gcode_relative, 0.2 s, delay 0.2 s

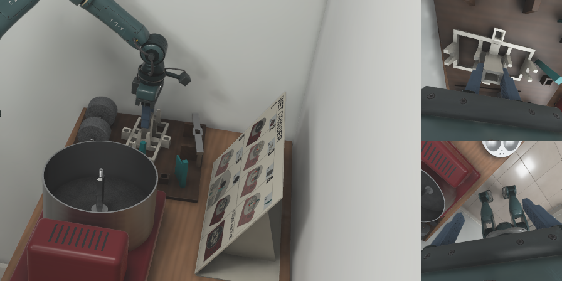R 347 20 1169, 0 -1 -100, 0 -100 1, 110. L 225 664 882, -1 0 -100, 44 -90 0, 31. Base. Camera 1137 -524 1907, -42 70 -58, 80 58 12

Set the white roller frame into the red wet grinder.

T2 G91 G1 X0.7 Y0.0 Z37.9 A0.0 B0.0 C0.0 S23.9
